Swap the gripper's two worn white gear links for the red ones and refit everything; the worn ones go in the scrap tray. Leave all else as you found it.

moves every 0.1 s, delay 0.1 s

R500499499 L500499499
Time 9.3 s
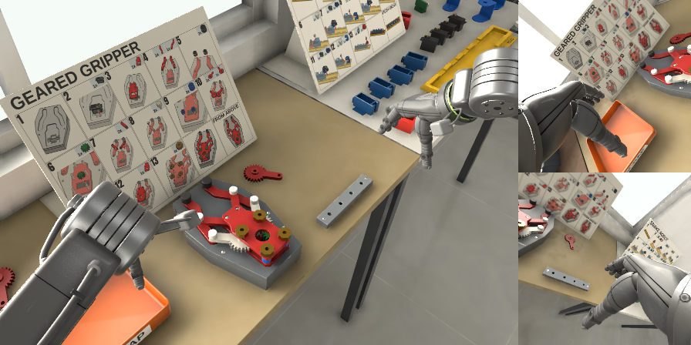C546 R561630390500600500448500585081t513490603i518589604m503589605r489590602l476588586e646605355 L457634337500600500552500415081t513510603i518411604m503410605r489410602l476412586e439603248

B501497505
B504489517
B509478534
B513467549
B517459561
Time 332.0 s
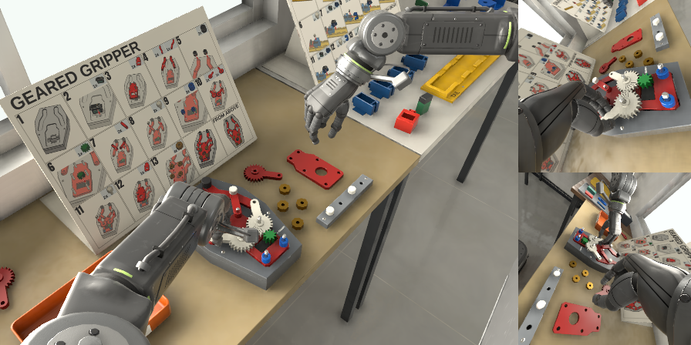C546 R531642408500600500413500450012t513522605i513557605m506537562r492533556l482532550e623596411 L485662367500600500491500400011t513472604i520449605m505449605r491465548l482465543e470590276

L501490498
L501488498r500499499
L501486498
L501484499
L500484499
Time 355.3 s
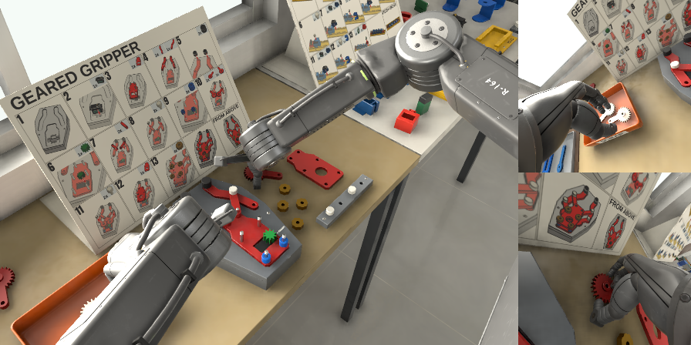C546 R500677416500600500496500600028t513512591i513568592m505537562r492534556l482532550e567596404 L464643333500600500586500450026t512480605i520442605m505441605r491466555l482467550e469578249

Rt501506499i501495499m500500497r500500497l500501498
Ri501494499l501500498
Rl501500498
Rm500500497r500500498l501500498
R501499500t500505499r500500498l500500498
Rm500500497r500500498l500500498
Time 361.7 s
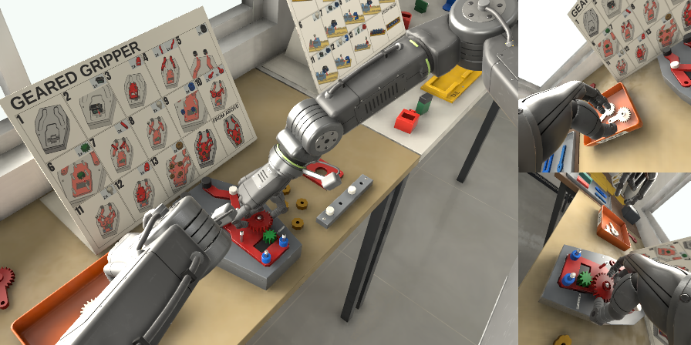C546 R502664374500600500409500458027t513513591i513567591m505538553r491536547l482535543e586591411 L464643333500600500586500450026t512480605i520442605m505441605r491466555l482467550e469577249

R501503500500501500500e497499499
R501503500500499500500
R501504500
R501504499500500500500
R501505499
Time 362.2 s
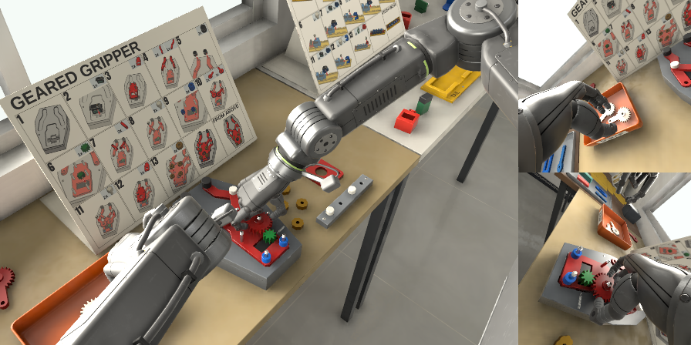C546 R502666374500600500409500458027t514513591i513567591m505538553r491536547l482535543e585591411 L464643333500600500586500450026t512480605i520442605m505441605r491466555l482467550e469578249

R501504499
hold
hold
hold
Lt500501500i500498501
Lt500507501i499491502m500507497
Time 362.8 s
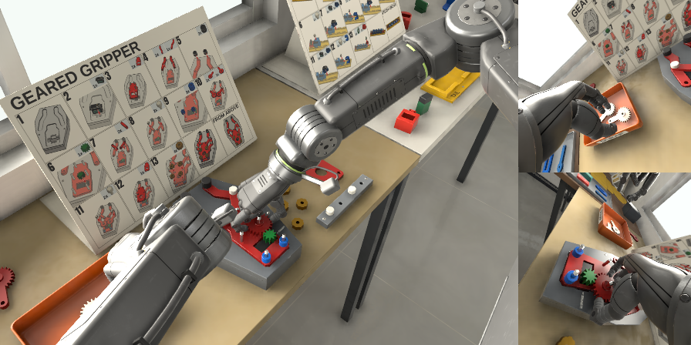C546 R502667374500600500409500459027t514513591i513567591m505538553r491536547l482535543e585591411 L464643333500600500586500450027t512480605i520441605m505441605r491466555l482467550e469578249

Lt500515501i497483501m499516482
Lt500524499i496478499m500521467
Lt501520499i496481498m501513466
Lt501513499i496489498m501503480
Lt500508498i497494498m500501492
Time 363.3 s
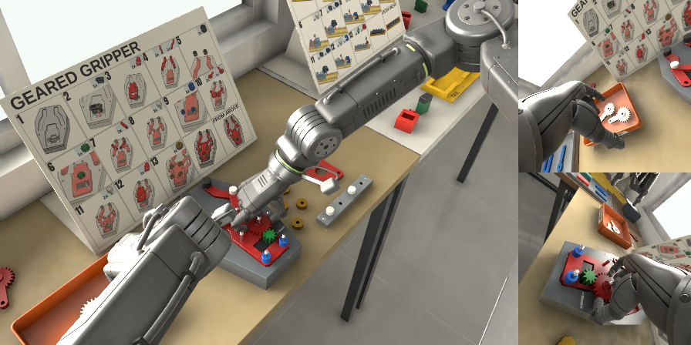C546 R502667374500600500409500459027t514513591i513567591m505538553r491536547l482535543e585591411 L464643333500600500586500450056t513507604i514413605m505462566r491466555l482467550e469578249

Lm500501496
hold
Lm500500498
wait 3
Rt499503500i500496500 Lt500493501i500504501
Rt500501500i500499500 Lt501489498i500509497
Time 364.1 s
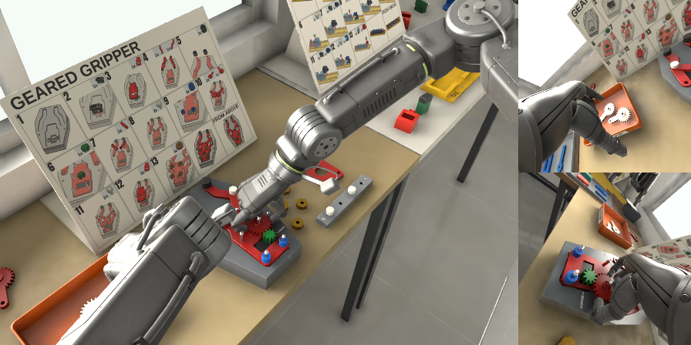C546 R502667374500600500409500459027t513513591i513567591m505538553r491536547l482535543e585591411 L464643333500600500586500450054t513506604i513417606m505463563r491466555l482467550e469578249

Rt500499500i500501500 Lt500486492i500512491
Rt499499500i500502500 Lt500493494i500509488
Rt499498500i500502501 Lt500496494i500502494
Ri500502502 Lt500498498i500499500
Rt501498500 Lt500494498i500504501m500500498r500500499l500500499
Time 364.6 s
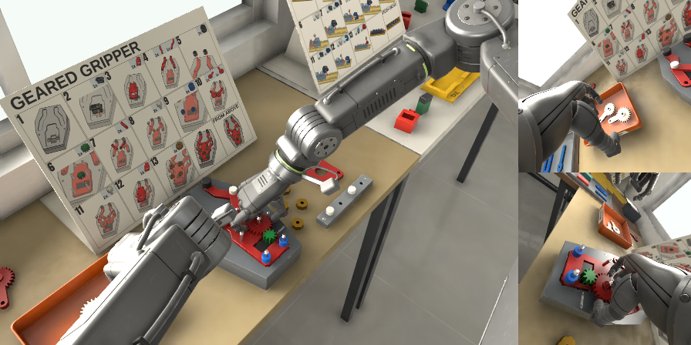C546 R502667374500600500409500459030t512511591i513568591m505538553r491536547l482535543e585591411 L464643333500600500586500450037t513495596i513427596m505463563r491466555l482467550e469578249

Rt501499500i500503502 Lt500499499i500502499m500500499r501500500l501500500
Lt500497500i500504499m500500499r500500499l500500499
Ri499503502 Lt500495500i501505499m500500497r500500497l500500498
R500500499i499504502 L499500499500501500500t500493500i501506499l501500498
R500495499 L492501496500503500500t500495499m500500497l501499498
R500489500 L483502492500505500500i500502499m500500497r500500498l501499498
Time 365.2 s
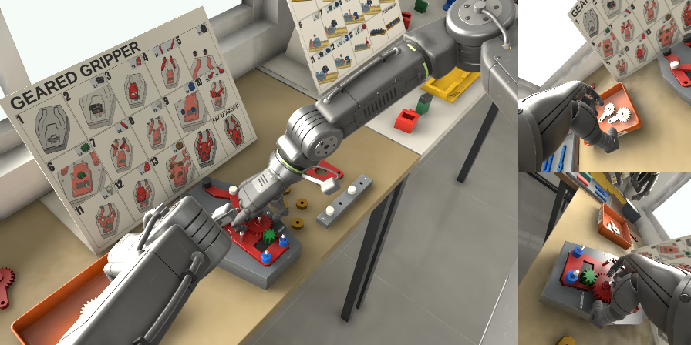C546 R502666374500600500409500459032t513510591i513570593m505538553r491536547l482535543e585591411 L464643333500600500586500449024t513486595i514435595m505463559r492466552l483467547e469578249

R500481499i500503501 L469504485500509500500t500507498i499493499m500500504r500500503l500500502
R503474500t500499501i500499499m500499503r500500501l500500502 L458506480500513500500r500499503l500500502
R513467505500502500500i500498499m500500505r500499505l500499502e520485501 L450508475500516501500i499494500e500515464
R525464513500504500500i500498499m500500505l500498505 L446511474501517501500r500500501l500500502e502513467
R539466522500505500500m500500505r500499502l500499503 L445513474501517501500
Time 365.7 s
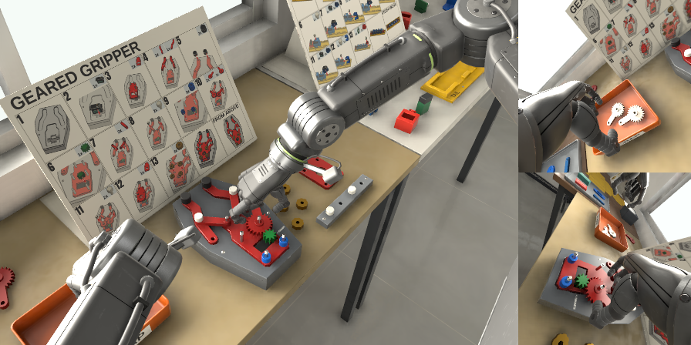C546 R504658375500600500409500460033t513509592i513571592m505537557r491535550l482534545e591586411 L450645327501600500577499437034t513493593i513429594m505463562r492465555l482467549e469583237

R551472528500505500500m500499504r500500502 L449513476501516501500r500501501
R558477532500505500500m500499503l501500501 L457511480500514501500
R561480534500505499500 L468508485500510501500
R562482535500505499500r500500502l500500501 L482505490500506501500
R562483535500505499500l500500501 L492502495
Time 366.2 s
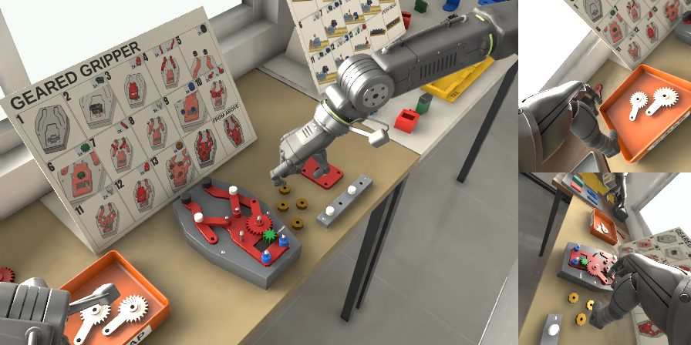C546 R526646389499600501406500467032t513509592i513570592m505536562r491534553l482533548e620590411 L431650318501600500563500422035t513493593i513428594m505463562r492466556l482467550e469587231

R562485535500505499500l500500501 L498500498
R563487535500505499500r500500501l501500501
R562487535500505499500l501500501
R560489533500505499500
R552490528500504499500l500500501e535528474
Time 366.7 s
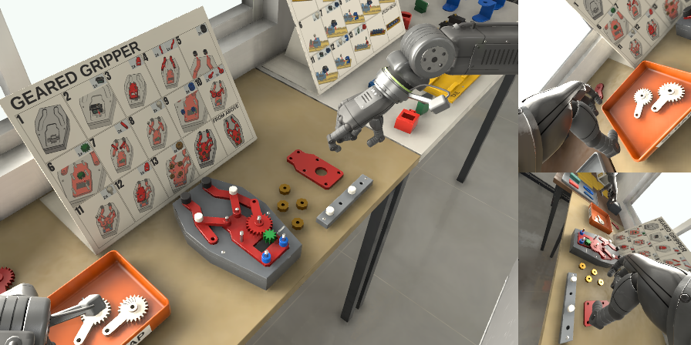C546 R548641402499600501404499473032t513509592i513570592m505536562r491534555l482533549e646602401 L430650318500600500562500422035t513493593i513428594m505463562r492466556l482467550e469587230

R541493522500503499500e524523480
R525495513
R513498506
hold
hold
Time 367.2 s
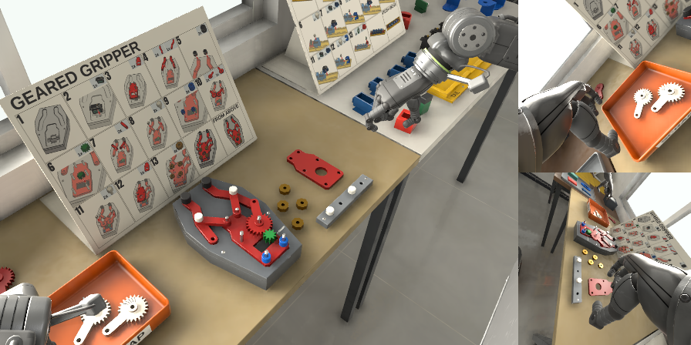C546 R561639409500600500403500476032t513509592i513570592m505536562r491534555l482533550e653609395 L430650318500600500562500422035t513493593i513428594m505463562r492466556l482467550e469587231

hold
hold
B504500500
B513499500
B527497500
B539495499
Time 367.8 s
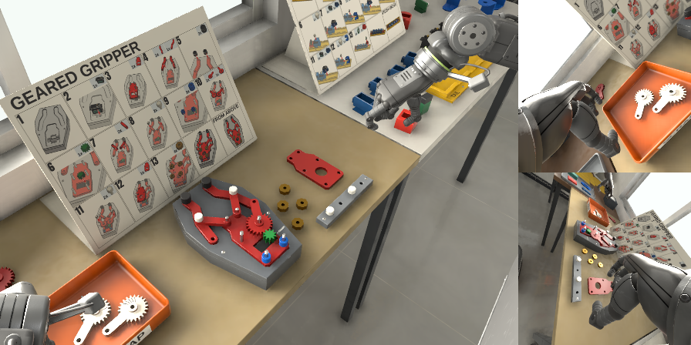C546 R559638411500600501403500477032t513509592i513570592m505536562r491534555l482533550e649608399 L428650319500600501562501422035t513493593i513428594m505463562r492466556l482467550e465587234

B549495499
R498501502 B554494499
B555494500
B553494500
B547495499
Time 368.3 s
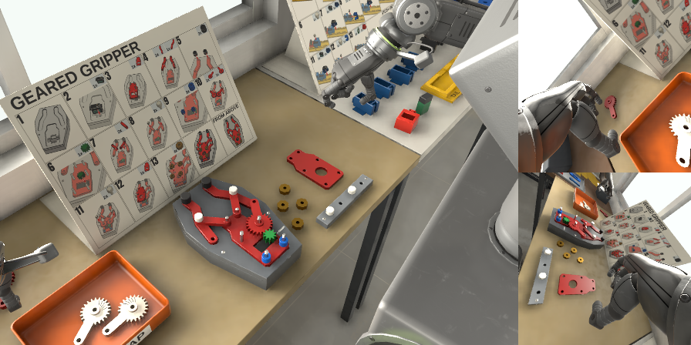C546 R537639431500600500403500477032t513509592i513570592m505536562r491534555l482533550e629608417 L406651340500600500562500422035t513493593i513428594m505463562r492466556l482467550e445587252

B538496499
B525498500
B512499500
hold
hold
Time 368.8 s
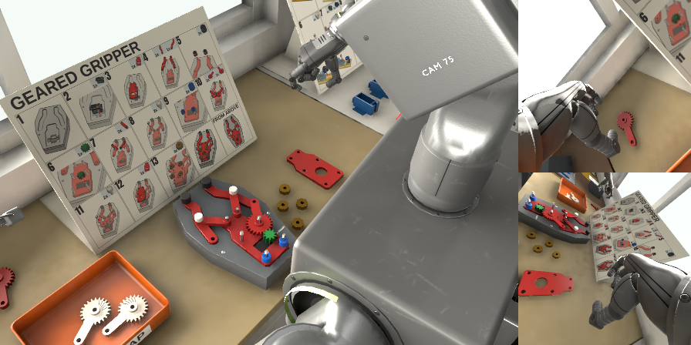C546 R529639439500600500403500477032t513509592i513570592m505536562r491534555l482533550e621609424 L398650348500600500562500422035t513493593i513428594m505463562r492466556l482467550e437587260

hold
hold
hold
hold
hold
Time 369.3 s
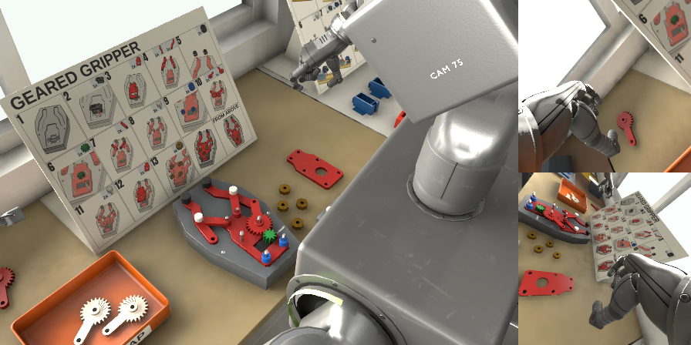C546 R529639439500600500403500477032t513509592i513570592m505536562r491534555l482533550e621608424 L398651348500600500562500422035t513493593i513428594m505463562r492466556l482467550e437587260

L499504500500494500500
L497511502500487500500
L495520504500478500500
L493525505500470500500
L492529505500466500500
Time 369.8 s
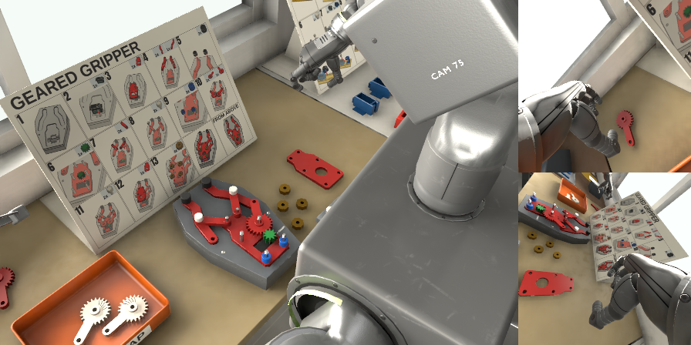C546 R529639439500600500403500477032t513509592i513570592m505536562r491534555l482533550e621608424 L397654348500600500573500432035t513493593i513428594m505463562r492466556l482467550e435588264

L492530506500465501500
L492530505500465501500e494513536
L493529505500466501500e496511536
L495526503500473501500
L498522501500482501500
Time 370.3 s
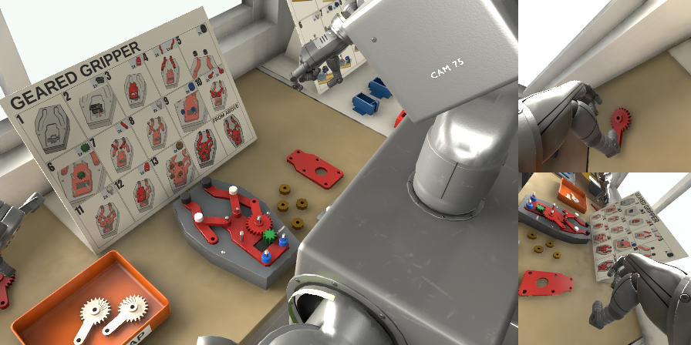C546 R529639439500600500403500477032t513509592i513570592m505536562r491534555l482533550e621608424 L393666351501600500596499473035t513493593i513428594m505463562r492466556l482467550e433593277

L500514500
L501507499500496501500
L501502499
hold
hold
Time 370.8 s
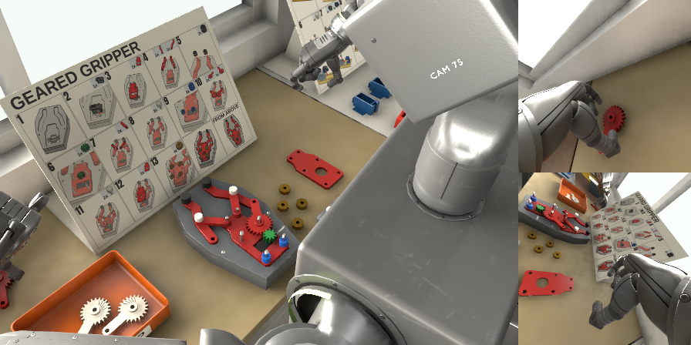C546 R529639439500600500403500477032t513509592i513570592m505536562r491534555l482533550e621609424 L393671351500600500599500485035t513493593i513428594m505463562r492466556l482467550e433595280

L499506499
L499513499501500499500
L499517499
L500517499
L500511499
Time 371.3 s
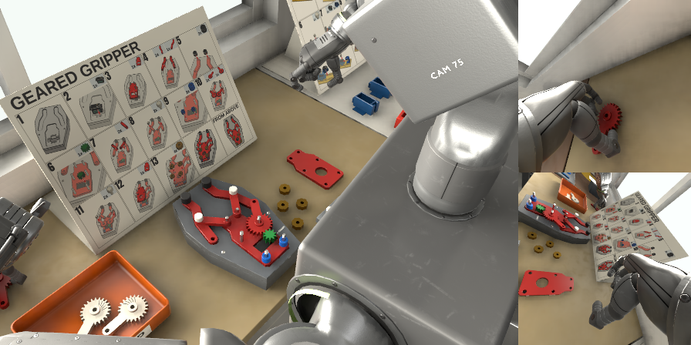C546 R529639439500600500403500477032t513509592i513570592m505536562r491534555l482533550e621608424 L393676351500600500599500485035t513493593i513428594m505463562r492466556l482467550e433598281

hold
L501504499t501501500
hold
hold
Lt500498499i500503498
Lt500494498i501505498
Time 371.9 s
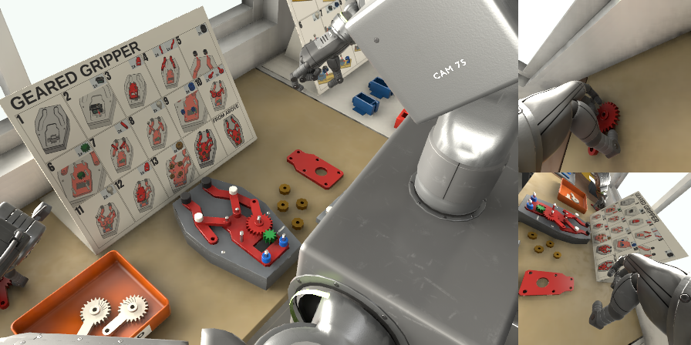C546 R529639439500600500403500477032t513509592i513570592m505536562r491534555l482533550e620608425 L393677351500600501599500485033t513492592i512430592m505463562r492466556l482467550e433599281

hold
L500501499i500504499
Li500501500
Lt500496500i500504500m500500499r500500499l500500499
Lt501494499i501506499m500500497r500500497l500500498
hold
Lm500500497r500500497l501500498
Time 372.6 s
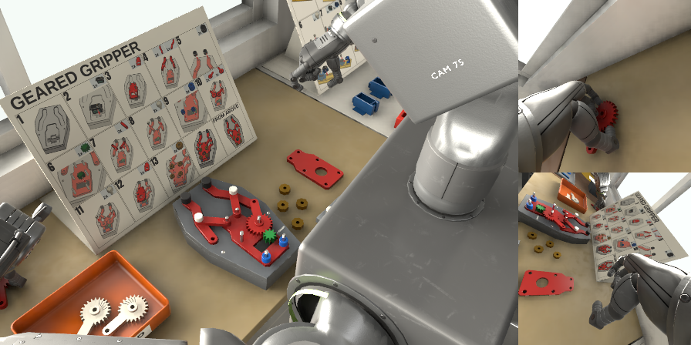C546 R529639439500600500403500477032t513509592i513570592m505536562r491534555l482533550e621608424 L393677351500600501599500485027t514487590i513433591m505463559r492466553l482467548e433599281

Lt500495499m500500497l501500498
Lr500500498
Lm500500497r500500498l500500498
hold
Lm500500498r500500498l500500498
Lm500500498r500500498
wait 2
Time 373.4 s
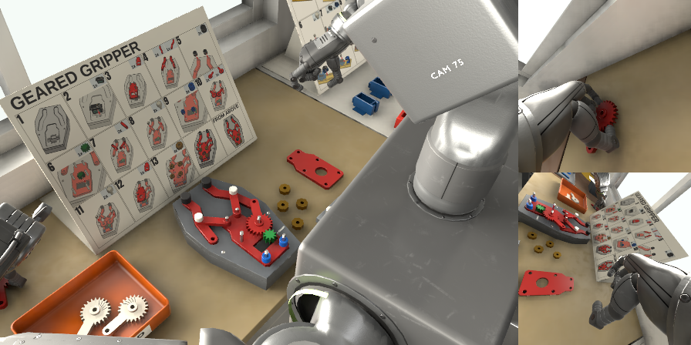C546 R529639439500600500403500477032t513509592i513570592m505536562r491534555l482533550e621608424 L393677351500600501599500485026t513487591i513433591m505463554r492467549l482467544e433599281

L501494499500501500500m500499499r500499499l500499499
L501489498500504500500
L500488497500516500500
L500492496500528500500e501493479
L500497495500538500500r499499499l500499499
L500499494501542500500e502501473
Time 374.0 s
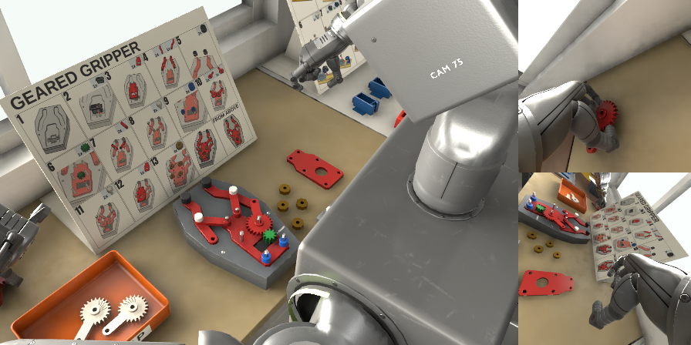C546 R529639439500600500403500477032t513509592i513570592m505536562r491534555l482533550e621609424 L393674350501600500592499461027t513487590i513433591m505462553r492466548l482466543e433597275

L500499494501543500500e502504476
L499499494501543500500e502507480
L499501494501541500500e502510485
L498503495501537501500e500512491
L498506497502526501500e501512495
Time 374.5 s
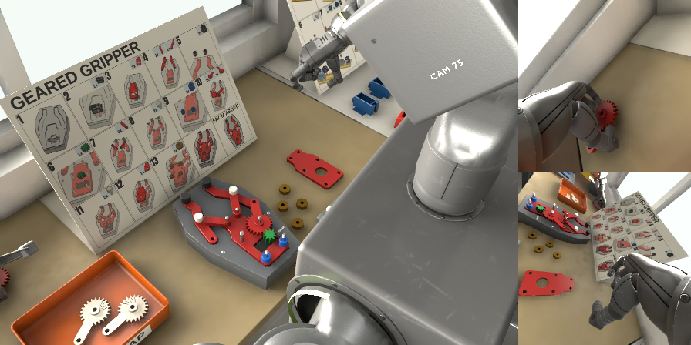C546 R529639439500600500403500477032t513509592i513570592m505536562r491534555l482533550e621608424 L393675348501600499556499417027t513487590i513433591m505462553r491465547l482465543e434599268

L499508498
L500507499501506500500
L501504499
hold
hold
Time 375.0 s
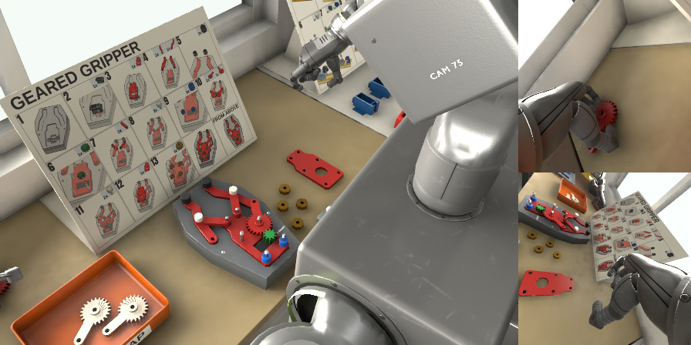C546 R529639439500600500403500477032t513509592i513570592m505536562r491534555l482533550e621609424 L392677348501600500545500411027t513487590i513433591m505462553r491465547l482465543e434602267

hold
Lt500498500i500503500r500499500
Lt500501500i500501500r500500499
Lt499501500i500499500r500501500
Lt499501500i500498500r500501500
Lt499502500i500497501
Lt500503502i500497503r500499500
Lt501504503i500496504
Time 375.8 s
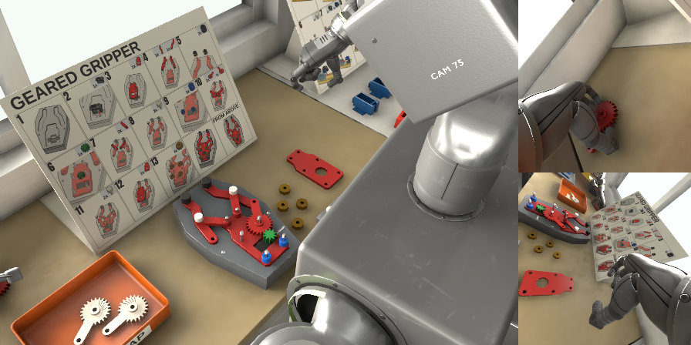C546 R529639439500600500403500477032t513509592i513570592m505536562r491534555l482533550e621608424 L392677348501600501545500411031t512490592i513430592m505462553r492465547l482465543e434602267

Lt502504503i500496504
Li500495503
Lt501503501
L500500499t501502500i499495502
L501495499
L501489499499494500500t500501500i499495501
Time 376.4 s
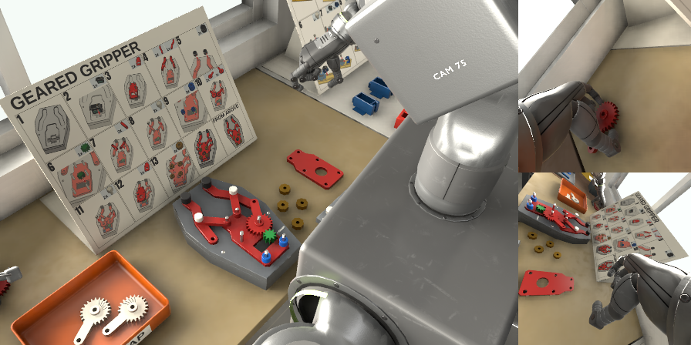C546 R529639439500600500403500477032t513509592i513570592m505536562r491534555l482533550e620608425 L393676348501600501545500411036t514494593i513427596m505462553r492465547l482465543e434601267

L501485499499484500500t499499500
L501482499500472500500i500501498m500501503r500501502l500501501
L501483499500464500500t499500500i500503498m500500505r500501505l500502505
L500484500500459500500i500503499m500500505r500501504l500501504e499490509
L499486500500457500500m500500505e498493514
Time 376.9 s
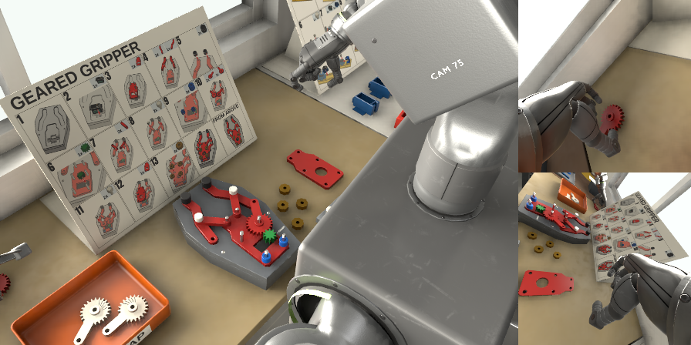C546 R529639439500600500403500477032t513509592i513570592m505536562r491534555l482533550e621609424 L393670348501600500577499436036t513493593i512427594m505463558r492466551l482467547e434596267

L499490500500456501500m500501504r500500502l500500501e498496517
L499496498500457501500l500500501e497501523
L500504497500462501500m500500502r500500502l500500501e498503522
L500510498500470500500r500500502l501500501
L500511499500480500500l501500501
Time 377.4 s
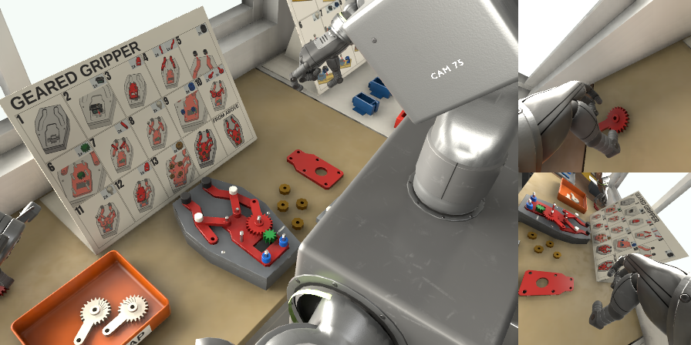C546 R529639439500600500403500477032t513509592i513570592m505536562r491534555l482533550e620609425 L392669347500600500598500480035t513493593i512428594m505463562r492466554l482467548e433596274

L500508499r500500502l500500501
Ll500500501
hold
hold
hold
L501506499500501500500
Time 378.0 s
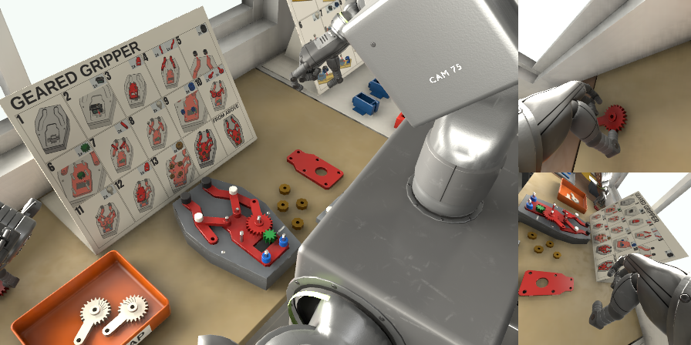C546 R529639439500600500403500477032t513509592i513570592m505536562r491534555l482533550e620609425 L392672347500600500599500489035t513493593i512428594m505463562r492466555l482467549e433597276

L501512498
L500517498
L500516498500501500500
L500512499
hold
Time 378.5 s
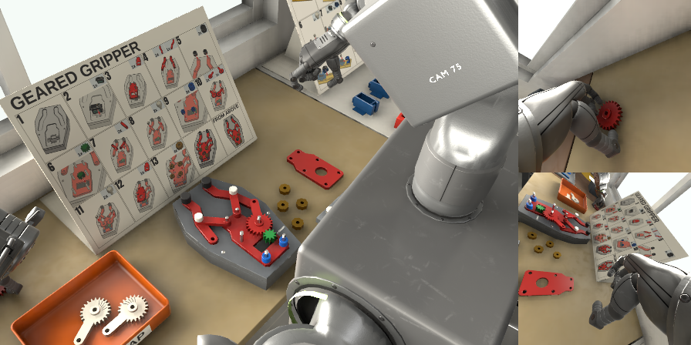C546 R529639439500600500403500477032t513509592i513570592m505536562r491534555l482533550e620609425 L392676347500600500599500488035t513493593i512428594m505463562r492466555l482467549e433600277

L501504499
hold
hold
Lt500494498i501506498l500501501
hold
hold
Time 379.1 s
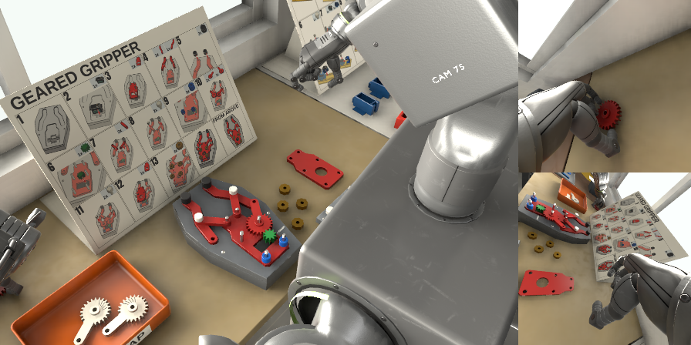C546 R529639439500600500403500477032t513509592i513570592m505536562r491534555l482533550e620609425 L392677347500600500599500488030t513489591i513432592m505463562r492466556l482467550e433600277

L501501499i501504500
Li500501500
Lt501495499i501504499m500500498r500500499l501499499
Lt501494499i501505499m500500497r500500497l501500498
Ll501500498
Li500505499m500500497l501500498
Lr500500498l501500498
Lm500500497r500500498l500500498
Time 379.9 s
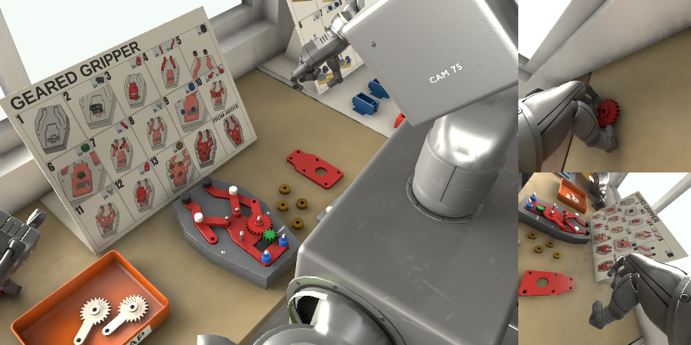C546 R529639439500600500403500477032t513509592i513570592m505536562r491534555l482533550e620609425 L392677347500600500599500488026t513487591i513433591m505463558r492466552l483467547e433600277

Lr500500498l500500498
hold
Lm500500498r500500498l500500498
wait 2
L500496499m500499498r500499498l500499499
L500492499
L500486499
L500480499
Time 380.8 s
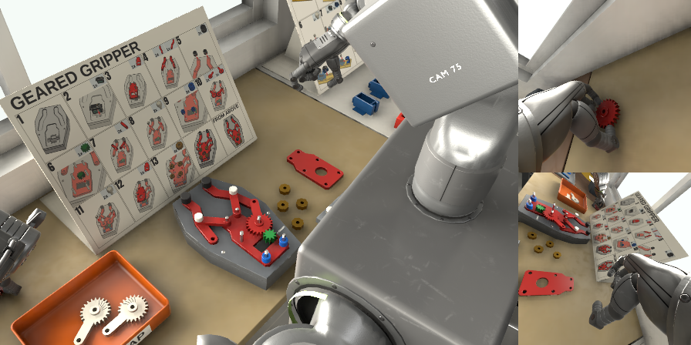C546 R529639439500600500403500477032t513509592i513570592m505536562r491534555l482533550e620609425 L392676347501600500599499488027t513487591i513433591m505462553r492466548l482466544e433600277

L500470499e501483495
L500461499t500495499r499499499l500499499
L500453499
L501452499
L501457499
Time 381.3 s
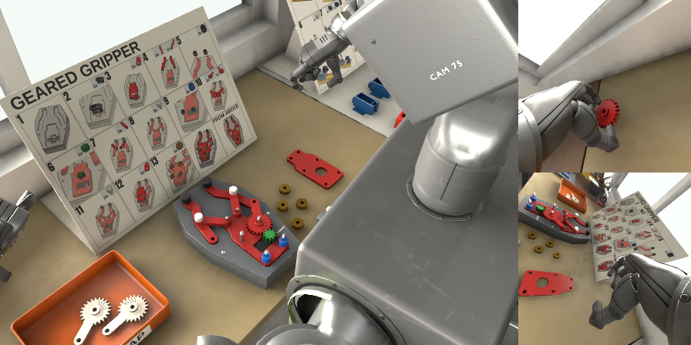C546 R529639439500600500403500477032t513509592i513570592m505536562r491534555l482533550e621609424 L392663347500600500599500488027t513486590i513433591m505462553r491465547l482465543e434592274

L501465499
L500477499
hold
hold
hold
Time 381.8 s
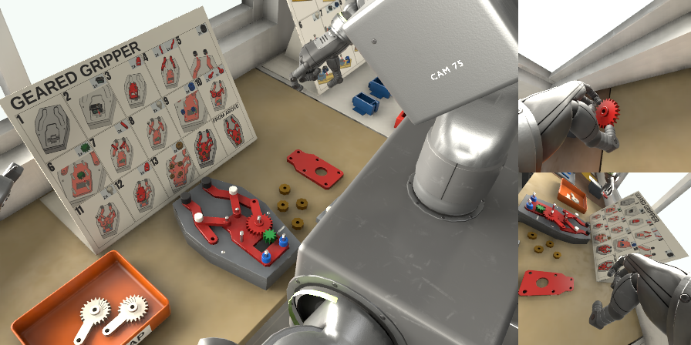C546 R529639439500600500403500477032t513509592i513570592m505536562r491534555l482533550e621609424 L392652347501600500599499488027t513486590i513433591m505462553r491465547l482465543e434589272

hold
B499500500
B492501500
B479502500
B464504500
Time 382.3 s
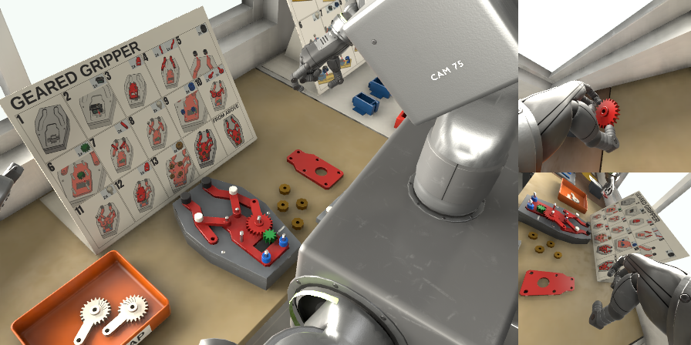C546 R531639437500600500403500477032t513509592i513570592m505536562r491534555l482533550e623609422 L394652345501600500599499488027t513486590i513433591m505462553r491465547l482465543e437589269

B451505500
B443506500
B440507500
B442507500
B449505499
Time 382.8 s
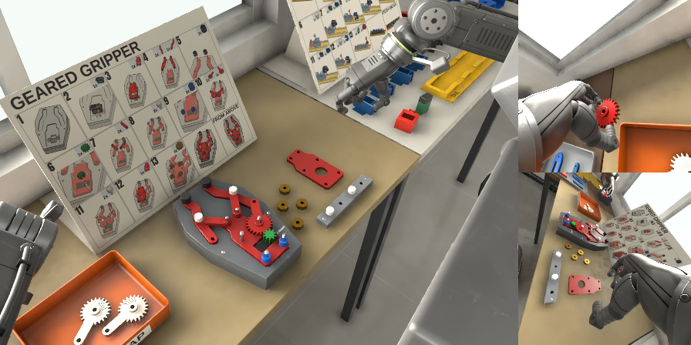C546 R553639417500600501403500477032t513509592i513570592m505536562r491534555l482533550e644609403 L416651325500600500599500488027t513486590i513433591m505462553r491465547l482465543e458589250

B460504500
B474503500
B488501500
hold
hold
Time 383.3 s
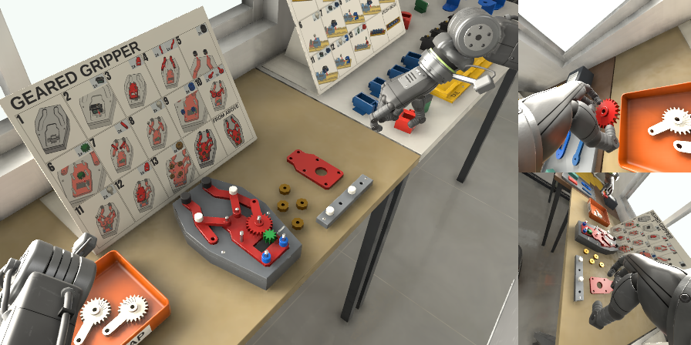C546 R562639409500600501403500477032t513509592i513570592m505536562r491534555l482533550e653608395 L425651317501600500599500488027t513486590i513433591m505462553r491465547l482465543e467589243

hold
hold
Lt499496499r500499500
hold
hold
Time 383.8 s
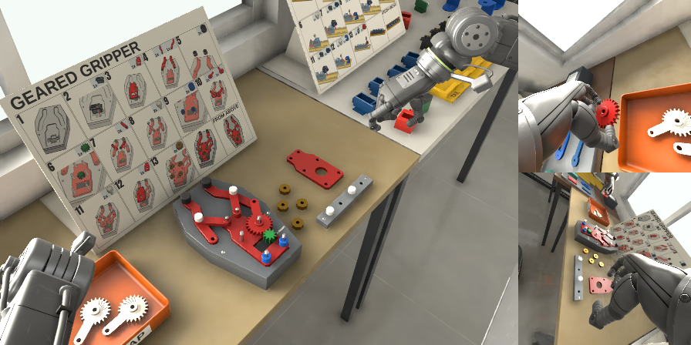C546 R562639409500600501403500477032t513509592i513570592m505536562r491534555l482533550e653609395 L425651318501600500599499488027t513486590i513433591m505462553r491464547l482465543e467589243

L509500505500504500500
L519499511500509500500
L533499520500516500500
L543500528500521500500
L551501534500525500500e500496512
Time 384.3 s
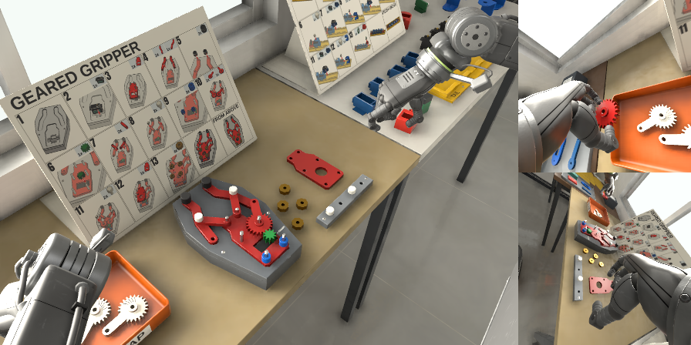C546 R562639409500600500403500477032t513509592i513570592m505536562r491534555l482533550e653609395 L433651323500600500597500474026t512486590i513433591m505462553r491464547l482465543e467589244

L555501536501527500500e500495516
L557500537501528500500
L558500537501529500500
L558502537500529500500
L558503537500529499500
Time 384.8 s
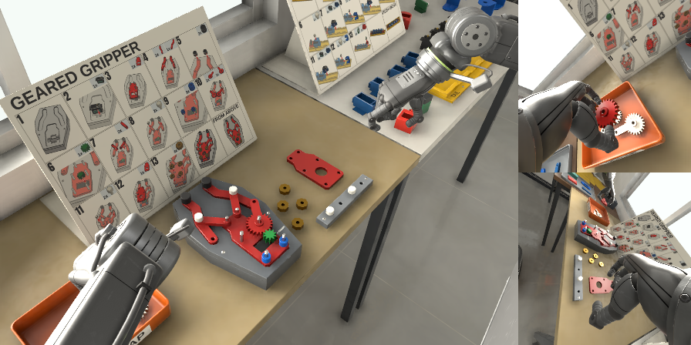C546 R562639409500600500403500477032t513509592i513570592m505536562r491534555l482533550e653609395 L457652340499600500577500437026t512486590i513433591m505462553r491464547l482465543e466588251

L558505537500529499500e502500531
L557505537500528499500e503500533
L557506537501528500500e505500537
L557506537501528500500
L556507536501528500500
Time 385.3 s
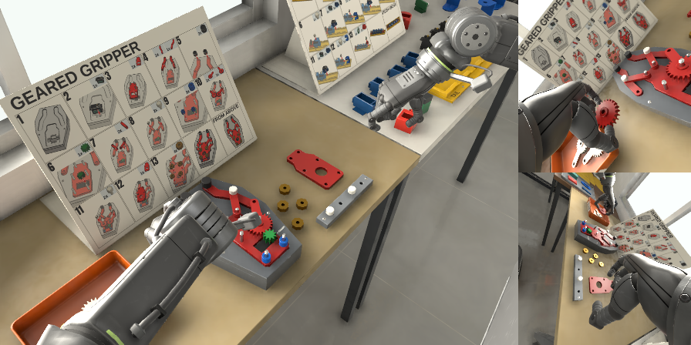C546 R562639410500600500403500477032t513509592i513570592m505536562r491534555l482533550e653609395 L477654354499600499551500414026t512486590i513433591m505462553r491464547l482465543e468588265

L552507534501527499500
L541507527501521499500
L529507518501515499500
L516505510
hold
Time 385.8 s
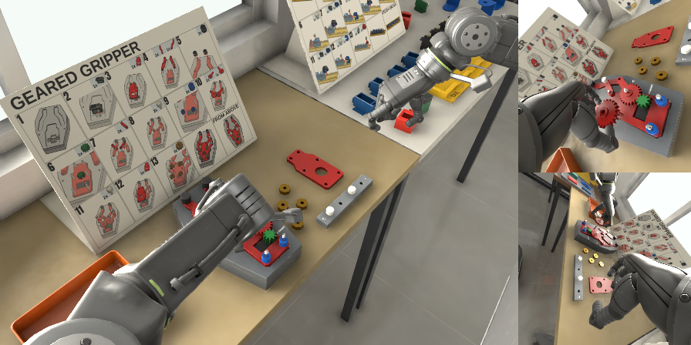C546 R562639410500600500403500477032t513509592i513570592m505536562r491534555l482533550e653609395 L493658365500600500525500403026t512486590i513433591m505462553r491464547l482465543e470590276

hold
L501500499
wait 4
L500499498
hold
hold
L500502498500498500500e502498504
L500505499500495501500
